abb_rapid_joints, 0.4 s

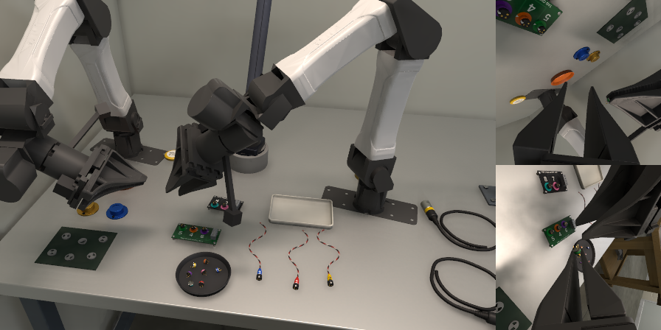R joints 13 18 102 69 34 3, 299 -99 128, -26 79 -55, 5 58 81, 7. L joints 51 -4 127 13 60 -76, 276 -39 102, 0 -78 -63, 66 -47 58, 27. Camera 798 284 563, -78 -28 -56, -34 94 1
T_ROB_R: MoveAbsJ [12.7,18.3,101.5,68.6,33.7,3.4], vmax, fine, tool0;
T_ROB_R: g_MoveTo 7.1;
T_ROB_L: MoveAbsJ [50.8,-4.1,127.1,13.3,60.5,-75.9], vmax, fine, tool0;
T_ROB_L: g_MoveTo 27.0;

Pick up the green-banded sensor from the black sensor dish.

T_ROB_R: MoveAbsJ [15.7,10.3,90.5,63.3,46.3,-1.6], vmax, fine, tool0;
T_ROB_R: g_MoveTo 3.9;
T_ROB_L: MoveAbsJ [53.6,-1.2,122.8,21.8,74.3,-42.3], vmax, fine, tool0;
